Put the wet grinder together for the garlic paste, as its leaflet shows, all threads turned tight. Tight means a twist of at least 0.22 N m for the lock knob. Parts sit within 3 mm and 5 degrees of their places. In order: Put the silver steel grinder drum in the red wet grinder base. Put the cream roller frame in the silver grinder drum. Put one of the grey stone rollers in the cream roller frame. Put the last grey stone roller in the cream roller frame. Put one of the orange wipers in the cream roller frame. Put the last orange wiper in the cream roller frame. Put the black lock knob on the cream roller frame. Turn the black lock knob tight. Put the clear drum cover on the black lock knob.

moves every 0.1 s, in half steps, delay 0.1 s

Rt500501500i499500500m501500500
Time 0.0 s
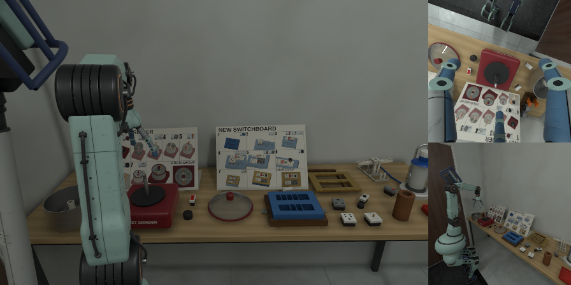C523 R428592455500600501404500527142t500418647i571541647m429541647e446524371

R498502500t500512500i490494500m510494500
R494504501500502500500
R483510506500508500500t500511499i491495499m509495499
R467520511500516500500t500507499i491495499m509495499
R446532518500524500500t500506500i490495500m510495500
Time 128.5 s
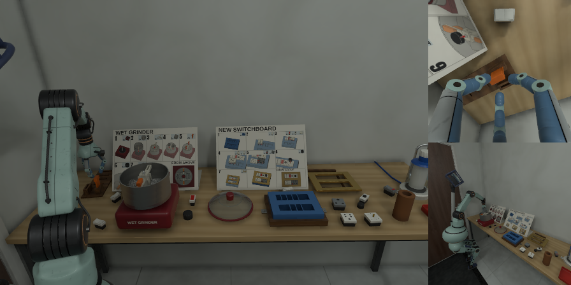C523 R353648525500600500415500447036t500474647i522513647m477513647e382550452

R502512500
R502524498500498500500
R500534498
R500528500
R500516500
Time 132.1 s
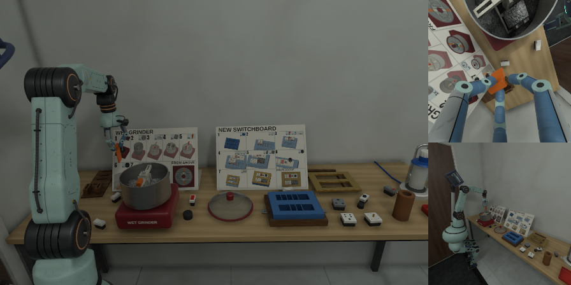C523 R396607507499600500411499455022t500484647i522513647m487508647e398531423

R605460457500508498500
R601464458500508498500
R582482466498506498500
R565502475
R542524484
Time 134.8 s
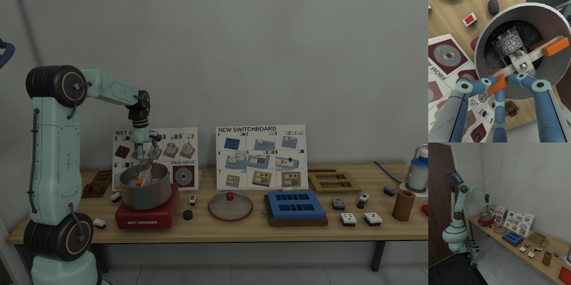C523 R426622495500600498410499456022t500484647i522513647m487508647e403529419

R500520500
R500512500
hold
hold
hold
Rt500501500m500499500
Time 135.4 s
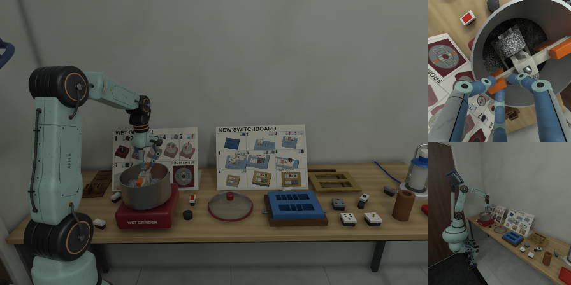C523 R426626495500600498410499456022t500484647i522513647m487508647e404530420

R500498500t500501500m501500500
Rt500498500i502501500m498501500
R500498500t500496499i504502500m497502499
R500496500t500489499i506504500m490505499
R500490500i503501500
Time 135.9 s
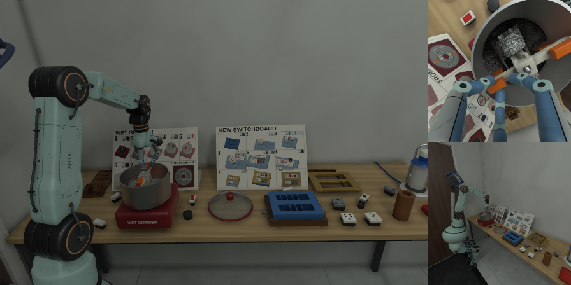C523 R426626495500600498410499456028t500481647i525514647m484510647e404530420

R500478500t500494500i498499500m494503500
R500466500t500499500i496497500
R500462500
R500464500
R500474502
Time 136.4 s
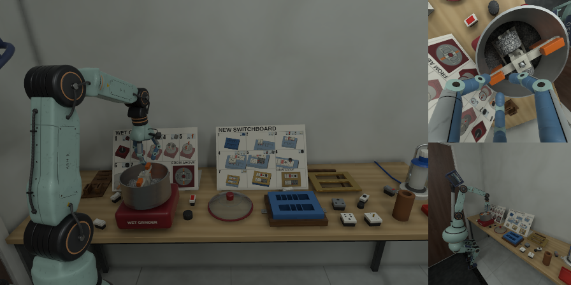C523 R426618495500600498410499456038t500473646i523513647m477514647e403529418

R500486500m500499500
hold
hold
hold
R504500499500502500500t500488500i511506500m489506500
R511498494500504500500t500485500i513508500m487508500
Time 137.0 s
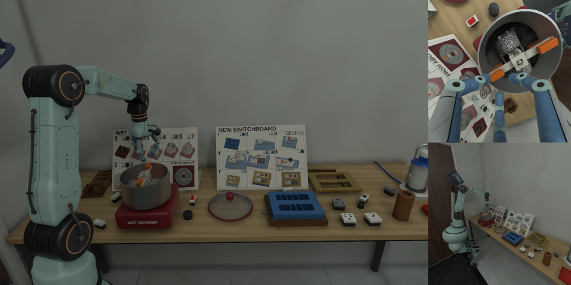C523 R426615495500600498410499456037t500473646i523513647m477513647e403528417

R524494487500506500500i511507500
R539490478500512500500
R562486465500520500500m498501500
R581484457502526498500
R594488449502530498500
